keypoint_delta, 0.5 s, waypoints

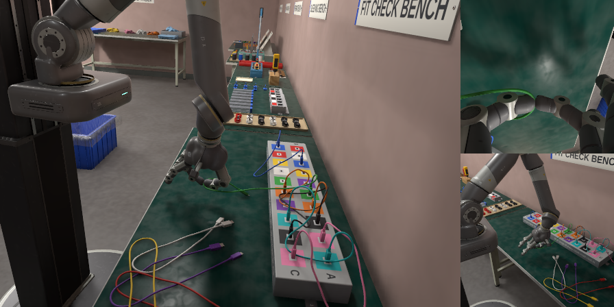R -51 477 884, -9 92 38, -94 -21 28, 0, tips 0 -15 158, 30 95 176, 0 6 161, -30 94 176. Base. Camera 1280, 2 39 92, 100 -6 0

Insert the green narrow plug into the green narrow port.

R483540509505500501506500503t500506496i500500500m500490495r500500500 B500500500
